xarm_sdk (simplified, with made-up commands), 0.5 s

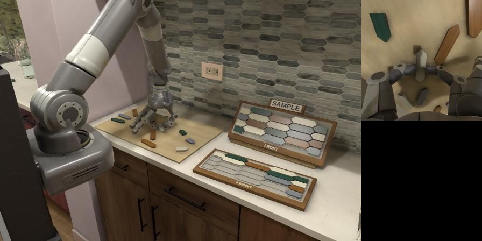R 533 230 17, -5 2 -100, -94 33 5, 17, tips 0 -23 158, 30 125 157, 0 16 160, -30 124 157. Base. Camera -142 -779 620, 56 71 -43, 78 -63 -3
arm.set_servo_cartesian([532.6, 229.5, 16.6, 177.1, 0.0, -109.1])
arm.set_gripper_position(92)
arm.move_thumb(0.0, -23.3, 158.1)
arm.move_index(30.3, 124.6, 157.0)
arm.move_middle(0.0, 16.5, 160.3)
arm.move_ring(-30.3, 124.3, 157.5)
base.move(0.0, 0.0, 0.0)

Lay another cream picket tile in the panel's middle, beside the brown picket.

arm.set_servo_cartesian([533.4, 227.6, 23.3, 177.1, 0.0, -110.1])
arm.set_gripper_position(8)
arm.move_thumb(0.0, -21.3, 157.1)
arm.move_index(30.3, 111.7, 166.8)
arm.move_middle(0.0, 12.5, 158.3)
arm.move_ring(-30.3, 112.5, 166.3)
